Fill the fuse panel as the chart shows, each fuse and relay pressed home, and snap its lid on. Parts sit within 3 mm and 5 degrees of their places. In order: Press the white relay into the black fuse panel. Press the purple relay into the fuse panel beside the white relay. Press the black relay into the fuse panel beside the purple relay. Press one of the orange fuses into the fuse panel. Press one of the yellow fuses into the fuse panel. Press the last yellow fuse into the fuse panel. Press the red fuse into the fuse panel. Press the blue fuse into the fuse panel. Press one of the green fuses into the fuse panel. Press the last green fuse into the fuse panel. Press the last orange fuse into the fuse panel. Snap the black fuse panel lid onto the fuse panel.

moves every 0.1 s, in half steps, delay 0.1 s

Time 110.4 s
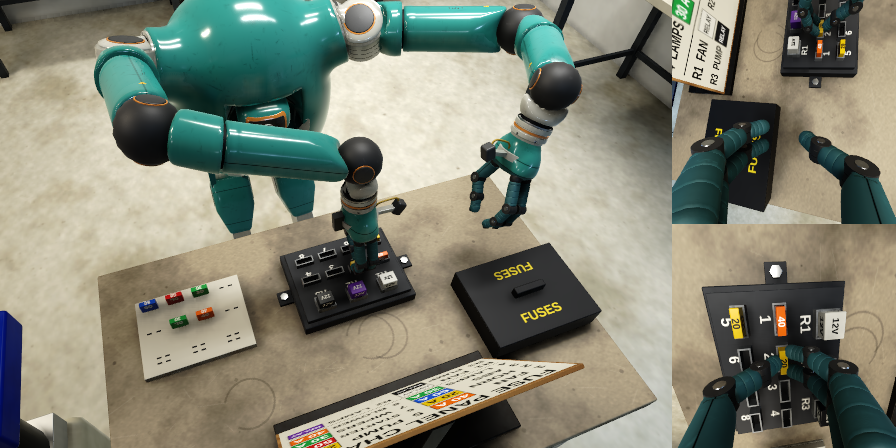C552 R511688378504599490533489406002t500490644i512509646m488509646e436613380 L567664389471589465459522589032t500525646i512476647m488476647e592632481

R500496500
hold
hold
R498500500t500518491i500485493m500485493
Rt500500499i500499500m500499500
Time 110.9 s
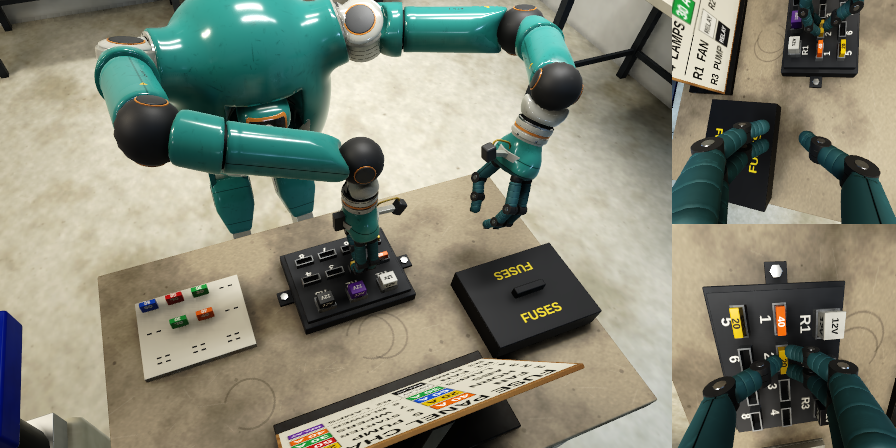C552 R511688378504599490534490406002t500490644i512509646m488509646e436613381 L567664389471589465459522589032t500525646i512476647m488476647e592632481

Rt500499500i500501500m500501500
Rt500498500i500502500m500502500
R500500500t500497500i500503500m500503500
R498496498t500501499i500499499m500499499
R490476497t500496500i500505500m500505500
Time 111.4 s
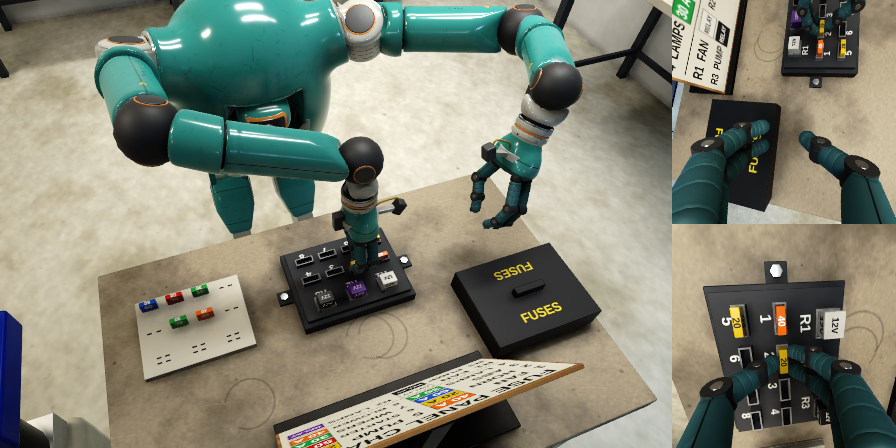C552 R511688378503599491534490406009t500486644i512512647m488512646e436612380 L567664389471589465459522589032t500525646i512476647m488476647e592632481

R477460497t500497501i500505500
R446468491t500496501
R413488483i500503500m500503500
R398498479t500498501e405482480
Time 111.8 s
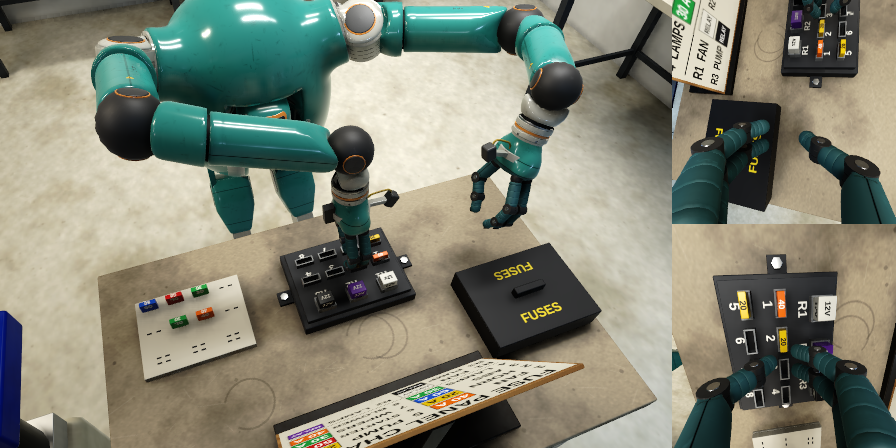C552 R502682377504599490534490406016t500483645i512516646m488516646e424608378 L567664389471589465459522589032t500525646i512476647m488476647e592632481

R398500479e401484487
R399500481e402488492
R397502481
R398498479
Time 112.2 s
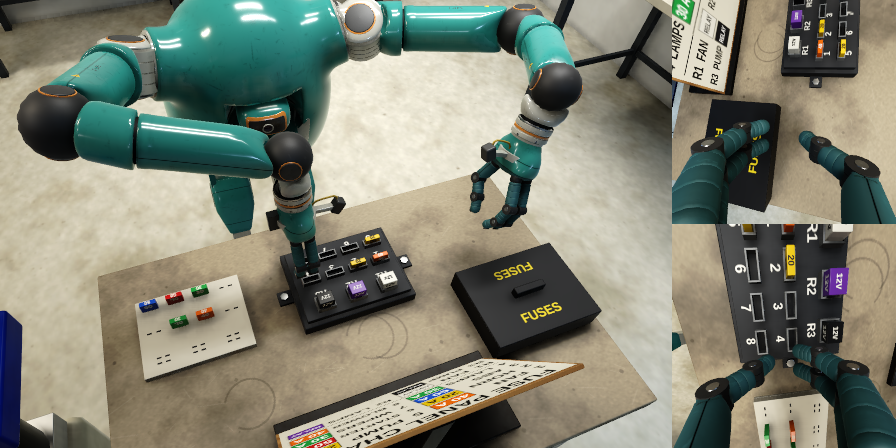C552 R479682372504599490533490406019t500481646i512517646m488517646e401605376 L567664389471589465459522589032t500525646i512476647m488476647e592632481

R398502479
R399500481
R399500481e402502525
R398500479e407500532
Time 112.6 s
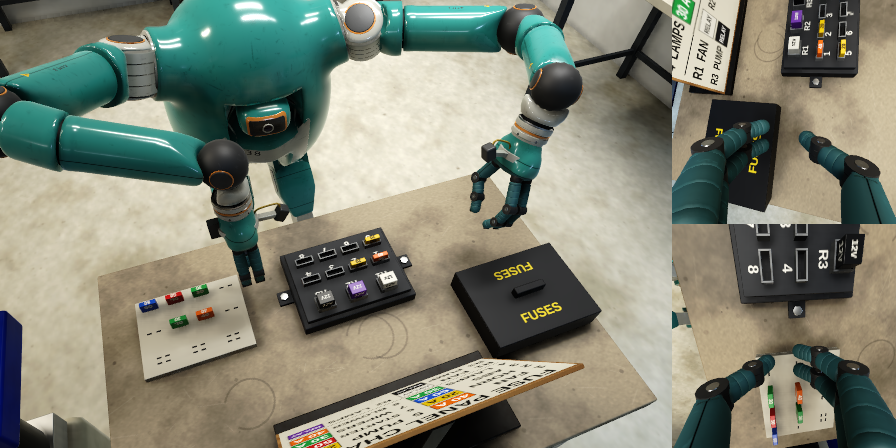C552 R456682368504599491533490406019t500481646i512517646m488517646e379606379 L567664389471589465459522589032t500525646i512476647m488476647e592632481

R398500479
R399502481
R405508482
R436522486
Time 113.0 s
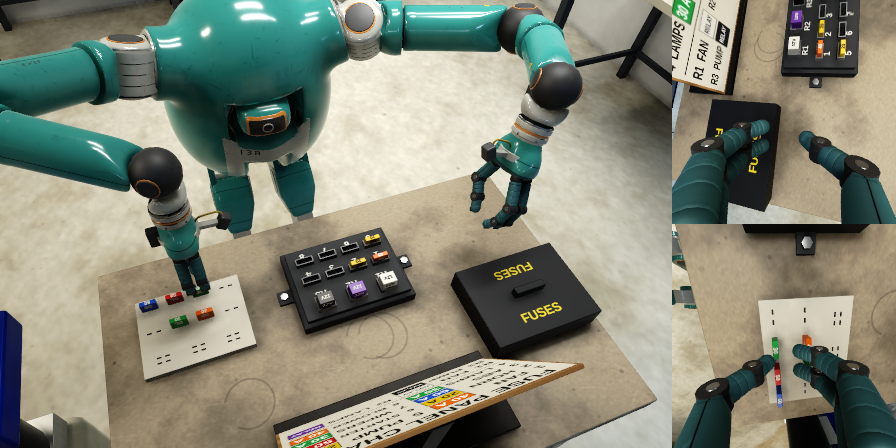C552 R434682364504599491533490406019t500481646i512517646m488517646e359609388 L567664389471589465459522589032t500525646i512476647m488476647e592631481

R467534492500500502500
R490526497
hold
hold
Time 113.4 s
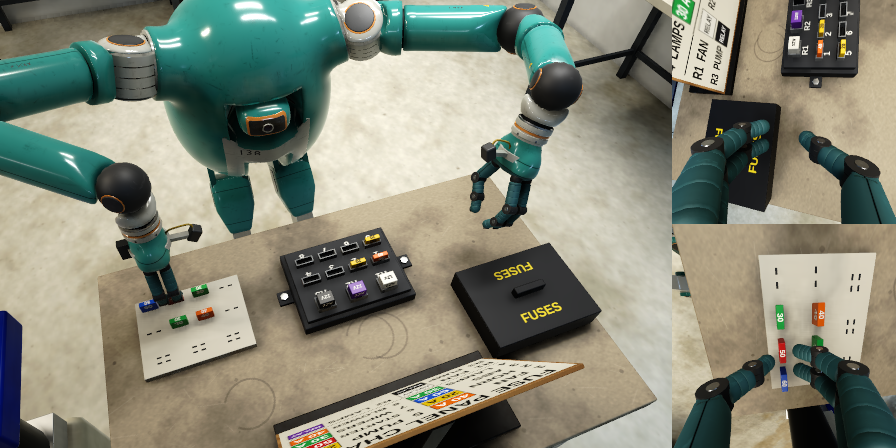C552 R427687362503600491534490406019t500481646i512517646m488517646e356611389 L567664389471589465459522589032t500525646i512476647m488476647e592631481

hold
hold
R500510500
R500520500t500505500i500496500m500496500
R500524500i500495500
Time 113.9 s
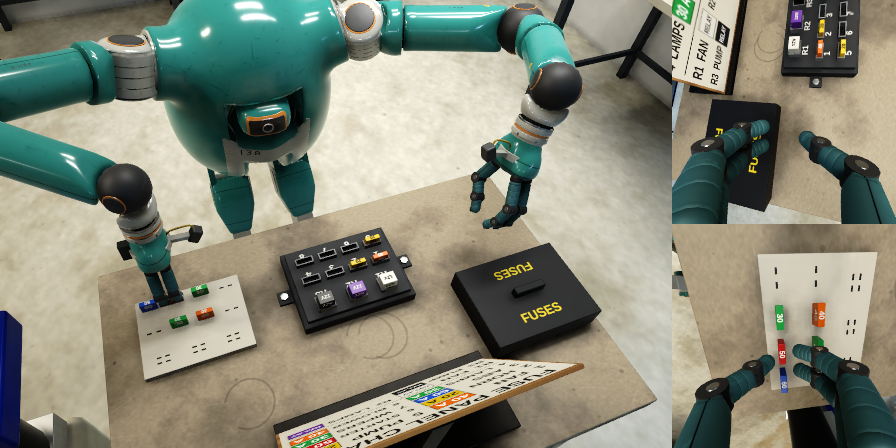C552 R427689363503600491534490406019t500481646i512517646m488517646e356612389 L567664389471589465459522589032t500525646i512476647m488476647e592631481

R500522500t500506500m500496500
R500512500t500506500i500495500m500495500
R500504500t500505500i500495500
Rt500506500i500495500m500495500
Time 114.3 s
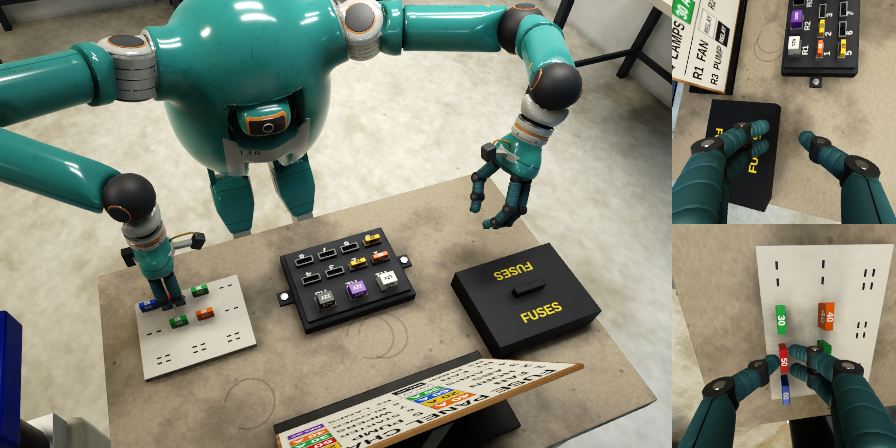C552 R427692363503600491534490406007t500488646i512512647m488513647e356613388 L567664389471589465459522589032t500525646i512476647m488476647e592631481

Rt500507497i500495498m500495498
Rt500521488i500485492m500485492
R500496500t500532478i500475486m500475486
R500472500t500534475i500472484m500472484
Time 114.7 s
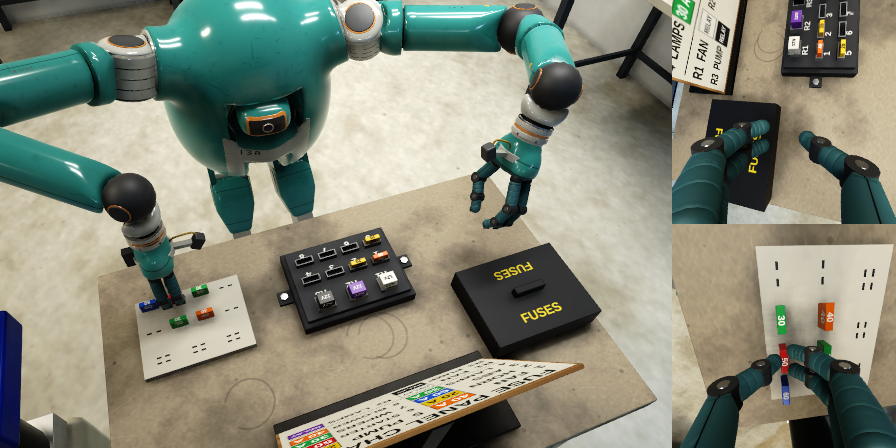C552 R427692363503600491534490406003t500491645i512511646m488511646e356613388 L567664389471589465459522589032t500525646i512476647m488476647e592631481

R504448501i500471484e499478510
R530440510t500533477
R559444519
R584466525
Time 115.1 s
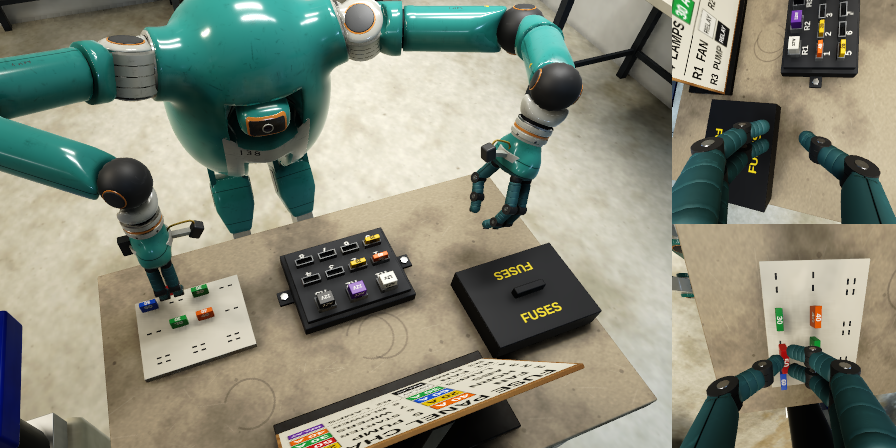C552 R431681364503600491534490406002t500492644i512511646m488511646e360608387 L567664389471589465459522589032t500525646i512476647m488476647e592632481

R597490532
R603500535e600484461
R603500535e601482469
R601500533e602486477
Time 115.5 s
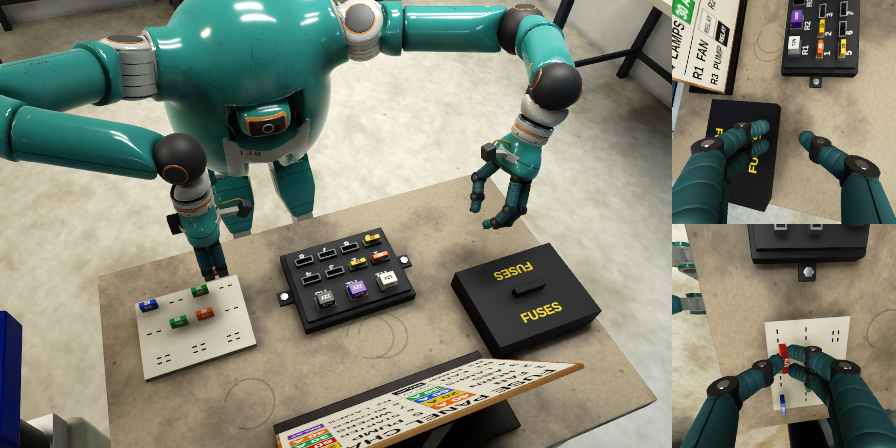C552 R453679371503600491534490406002t500492644i512511646m488511646e381604379 L567664389471589465459522589032t500525646i512476647m488476647e592631481

R601502533e601490483
R603502533e603496489
R603498533e604498497
R603500535e601500503
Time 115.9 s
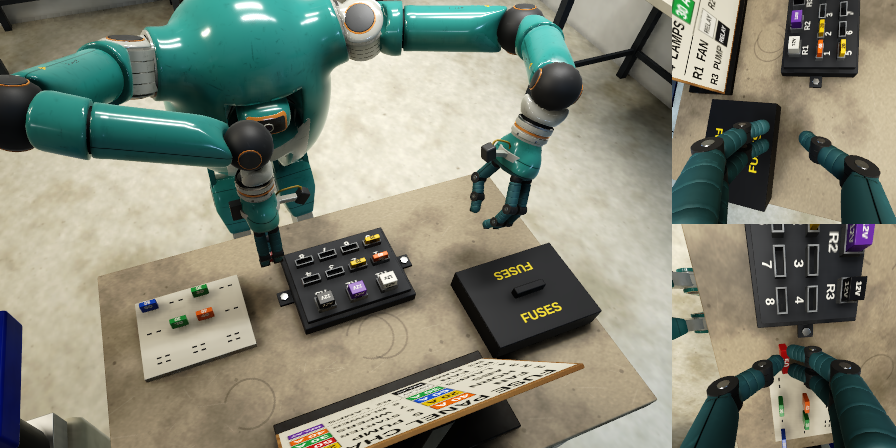C552 R476679378503600491534491406002t500492644i512511646m488511646e405603377 L567664389471589465459522589032t500525646i512476647m488476647e592632481

R601500533e602502511
R601500533e601506517
R597500532e592506522
R574512525
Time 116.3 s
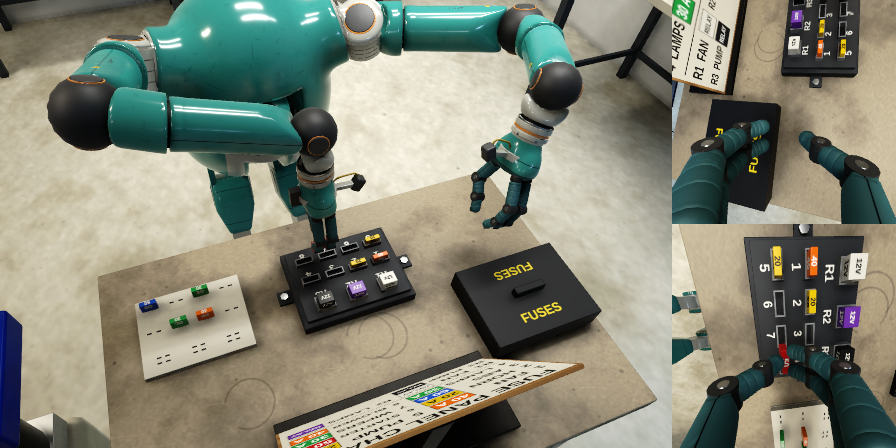C552 R498679386503600491534491406002t500492644i512511646m488511646e427604380 L567664389471589465459522589032t500525646i512476647m488476647e592631481

R546520514
R521516505
hold
hold
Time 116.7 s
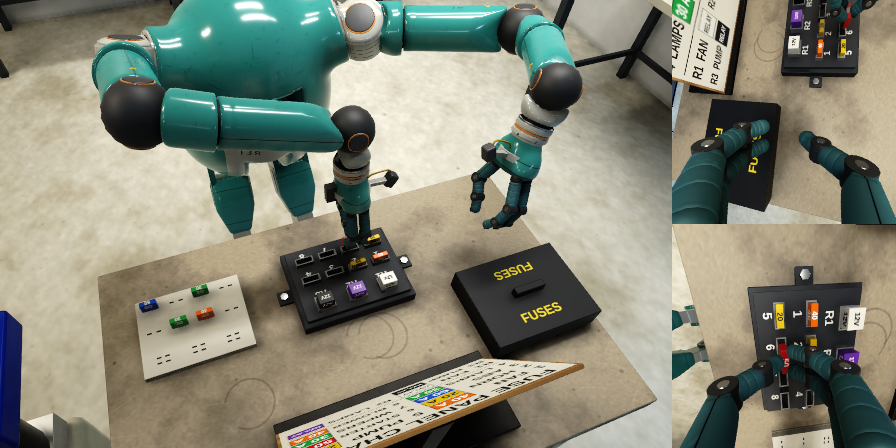C552 R507682388503600491534490406002t500492644i512511646m488511646e434606382 L567664389471589465459522589032t500525646i512476647m488476647e592631481

hold
hold
R498506502498506498500
R499512504496510497500
